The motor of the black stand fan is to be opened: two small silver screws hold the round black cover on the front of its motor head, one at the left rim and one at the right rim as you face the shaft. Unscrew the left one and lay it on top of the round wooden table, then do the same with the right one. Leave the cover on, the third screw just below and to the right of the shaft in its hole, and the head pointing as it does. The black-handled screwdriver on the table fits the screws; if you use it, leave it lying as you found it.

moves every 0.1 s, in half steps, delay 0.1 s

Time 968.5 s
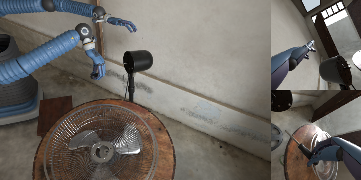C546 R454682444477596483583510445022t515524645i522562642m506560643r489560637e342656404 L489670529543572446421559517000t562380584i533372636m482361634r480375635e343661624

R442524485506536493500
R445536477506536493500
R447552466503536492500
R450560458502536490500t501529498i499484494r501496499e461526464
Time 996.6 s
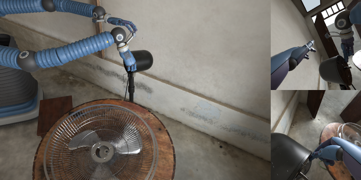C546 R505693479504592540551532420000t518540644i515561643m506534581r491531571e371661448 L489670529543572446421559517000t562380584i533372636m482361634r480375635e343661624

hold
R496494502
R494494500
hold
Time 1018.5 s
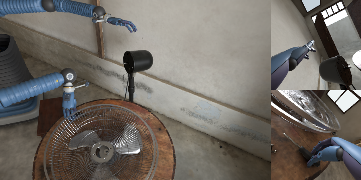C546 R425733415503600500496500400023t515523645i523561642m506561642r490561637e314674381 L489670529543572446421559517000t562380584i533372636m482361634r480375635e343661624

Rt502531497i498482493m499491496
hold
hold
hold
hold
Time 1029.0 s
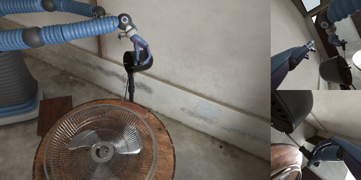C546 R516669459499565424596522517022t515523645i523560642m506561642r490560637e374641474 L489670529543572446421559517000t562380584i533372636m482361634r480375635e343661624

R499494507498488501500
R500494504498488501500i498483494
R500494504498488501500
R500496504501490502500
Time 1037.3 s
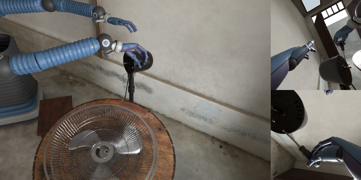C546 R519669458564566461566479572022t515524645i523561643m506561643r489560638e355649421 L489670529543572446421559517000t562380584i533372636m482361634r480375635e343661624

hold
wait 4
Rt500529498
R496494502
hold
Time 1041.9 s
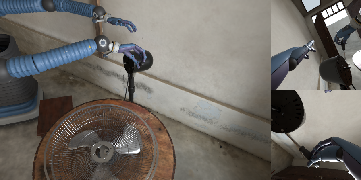C546 R517669457566562459568473568022t515523645i523560643m506560642r489559637e353651418 L489670529543572446421559517000t562380584i533372636m482361634r480375635e343661624

R500494504
R500496504
R500494504
R500494504
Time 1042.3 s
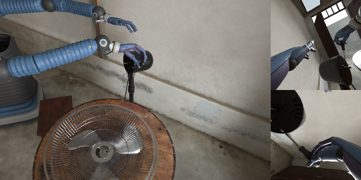C546 R518669457566562459568473568022t515523645i523560643m506560643r489559637e353651418 L489670529543572446421559517000t562380584i533372636m482361634r480375635e343661624

hold
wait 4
R497496503
hold
R495496504
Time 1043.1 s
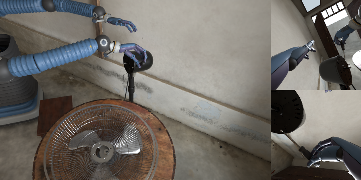C546 R518669457566562459568473568022t514523645i523560643m506560643r489560637e354651419 L489670529543572446421559517000t562380584i533372636m482361634r480375635e343661624

R495496504
R495496504
R495496504
hold
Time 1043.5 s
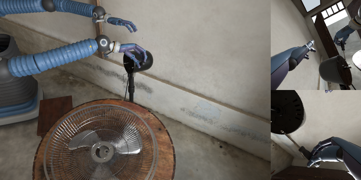C546 R518669458566562459568473568022t514523645i523560643m506561643r489560637e353651419 L489670529543572446421559517000t562380584i533372636m482361634r480375635e343661624

R494496502
hold
R497496503
hold
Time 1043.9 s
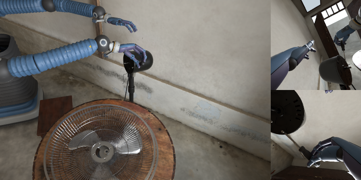C546 R518670458566562459568473568022t514523645i523560643m506560643r489560637e353651418 L489670529543572446421559517000t562380584i533372636m482361634r480375635e343661624

hold
hold
R502496504500502504500
R507494506497502508500
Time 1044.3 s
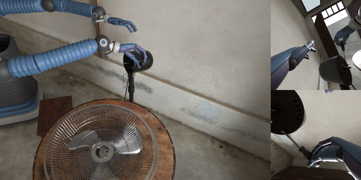C546 R518670458566563459568473568022t514523645i523560643m506561643r489560637e353651419 L489670529543572446421559517000t562380584i533372636m482361634r480375635e343661624

R507490506496502510500
R506492504496502510500e522490538
R509494505496502510500e524492542
R509494505496500510500e525492544
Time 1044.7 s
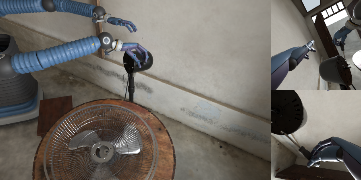C546 R520670459561566457570480568022t514523645i523560643m506561643r489560637e356649424 L489671529543572446421559517000t562380584i533372636m482361634r480375635e343661624

R507496506494500511500t504530498r501496499e527498545
R507494506496502510500
R508494508496502510500
R506492504496502510500
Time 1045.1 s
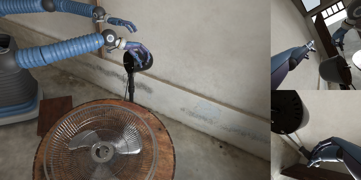C546 R522670460555570454572488568022t515523645i523560643m506561643r490560638e360646430 L489671529543572446421559517000t562380584i533372636m482361634r480375635e343661624

R502492504
R499494503
hold
hold
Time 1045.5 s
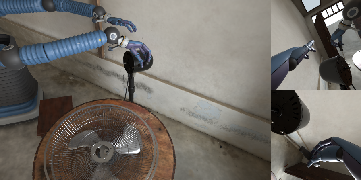C546 R523670460551571452573493568022t515523645i523560643m506561643r490560638e362645435 L489670529543572446421559517000t562380584i533372636m482361634r480375635e343661624

hold
hold
R495496504500500500500
hold
hold
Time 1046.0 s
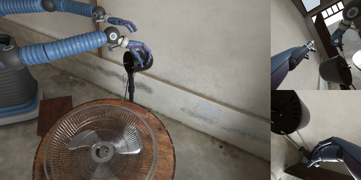C546 R523670460551571452573493568022t515523645i523560643m506561643r490560638e362645435 L489670529543572446421559517000t562380584i533372636m482361634r480375635e343661624

hold
hold
hold
hold
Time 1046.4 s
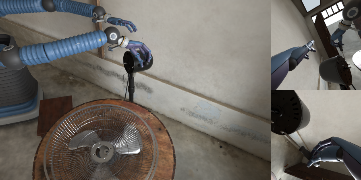C546 R523670460551571452573493568022t515523645i523560643m506561643r490560638e362645435 L489670529543572446421559517000t562380584i533372636m482361634r480375635e343661624

hold
Rt505530497
hold
hold
hold
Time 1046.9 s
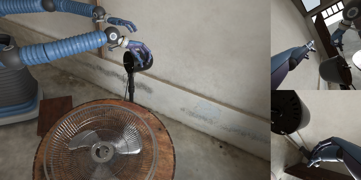C546 R523670460551571452573493568022t515523644i523560643m506561643r490560638e362645435 L489670529543572446421559517000t562380584i533372636m482361634r480375635e343661624

hold
hold
R496494502
hold
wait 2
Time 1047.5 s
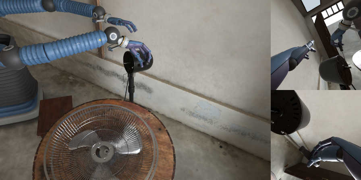C546 R523670460551571452573493568022t515523644i523560643m506561643r490560638e362645435 L489670529543572446421559517000t562380584i533372636m482361634r480375635e343661624

R499494503498500501500
R502494504497500503500
R502496506498502505500
R502496506498502505500
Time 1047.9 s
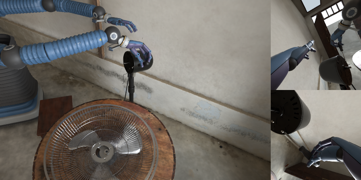C546 R523670460550572452573495569022t515523644i523560643m506561643r490560638e363645436 L489670529543572446421559517000t562380584i533372636m482361634r480375635e343661624

R502496504496502506500
R502494506496500506500
hold
hold
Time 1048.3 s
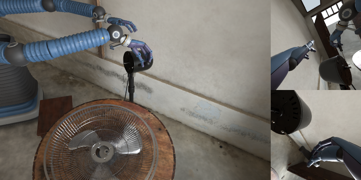C546 R524671461547573450573500568022t515523644i523560643m506561643r490560638e365645442 L489670529543572446421559517000t562380584i533372636m482361634r480375635e343661624

hold
hold
hold
R491494499502506495500
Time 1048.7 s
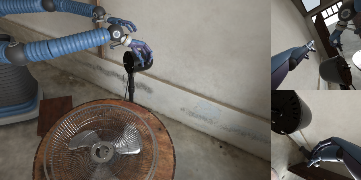C546 R524671461546573450573501569022t515523644i523560643m506561643r490560638e365645442 L489670529543572446421559517000t562380584i533372636m482361634r480375635e343661624

R485494495503508492500
R482492492504510490500
R483492496504508490500
R483492496502508490500
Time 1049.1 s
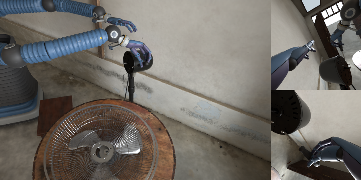C546 R522670460548572449576495564022t515523644i523560643m506561643r490560638e363644437 L489670529543572446421559517000t562380584i533372636m482361634r480375635e343661624

R483494496502510490500
R484494498504510490500
R484496498504508490500t504530498m499492497r500495498e498504490
R488496498
